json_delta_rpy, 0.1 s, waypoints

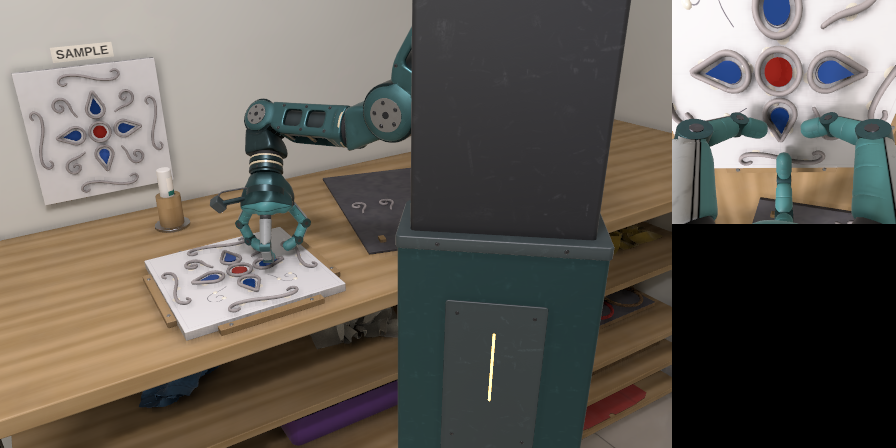R 143 388 30, 0 0 -100, 98 19 0, 42, tips 0 -29 136, 25 15 137, -25 15 137. Base. Camera -808 30 538, 89 22 -41, 22 -97 -4

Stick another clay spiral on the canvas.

{"arm": {"position": {"x": 48.6, "y": -23.6, "z": 4.0}, "rotation": {"roll": 0.0, "pitch": 0.0, "yaw": -9.1}, "grip": 0.27, "thumb": {"thumb_x": 0.0, "thumb_y": 0.8, "thumb_z": -0.3}, "index": {"index_x": -1.1, "index_y": -0.7, "index_z": -0.4}, "middle": {"middle_x": 0.8, "middle_y": -1.1, "middle_z": -0.3}}, "base": {"forward": -0.2, "left": 0.0, "turn_left": 0.0}}
